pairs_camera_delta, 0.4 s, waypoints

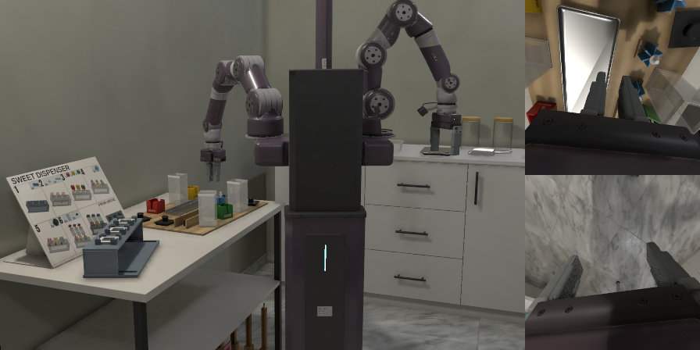R 613 -85 1989, 1 98 18, -37 -17 91, 94. L -201 15 2435, 1 98 19, 90 8 -43, 22. Base. Camera 592, -1 -98 -19

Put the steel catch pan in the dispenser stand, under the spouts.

R: position x=+0 y=+0 z=+0 rotation rx=+0.1 ry=+0.0 rz=+0.0 | L: position x=-1 y=+37 z=+7 | base forward=+0 left=+0 turn_left=+0.0
